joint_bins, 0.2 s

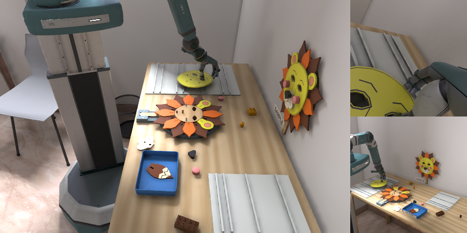R joints -94 84 76 -18 -4, 7 612 43, 4 2 -100, -12 99 1, 44, tips 15 16 124, 24 77 125, 7 73 125. Torso joints 850. Base. Camera 1037 86 695, -74 25 -62, 32 95 0

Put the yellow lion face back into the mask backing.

128 128 128 128 128 79 128 128 128 128 128 128 128 128 128 128 128 128 128
